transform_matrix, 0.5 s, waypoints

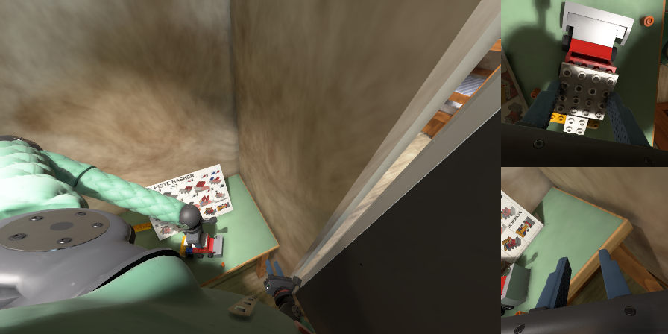R 368 43 74, 74 55 -39, 37 -81 -45, 35. L 311 383 128, 0 0 -100, -88 -47 0, 57. Base. Head 25 45. Camera 127 39 915, 64 30 -71, 42 -91 0
right matrix: 0.564 0.367 0.740 0.368 -0.191 -0.814 0.549 0.043 0.804 -0.451 -0.389 0.074; gripper: 0.035
left matrix: 0.467 -0.884 -0.004 0.311 -0.884 -0.467 0.001 0.383 -0.003 0.003 -1.000 0.128; gripper: 0.057
base: 0.000 0.000 0.000
head: 0.437 0.786

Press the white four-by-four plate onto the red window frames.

right matrix: 0.564 0.366 0.740 0.368 -0.192 -0.814 0.549 0.043 0.803 -0.451 -0.389 0.074
left matrix: 0.466 -0.885 -0.005 0.312 -0.885 -0.466 0.003 0.381 -0.005 0.003 -1.000 0.122; gripper: 0.047
head: 0.434 0.785
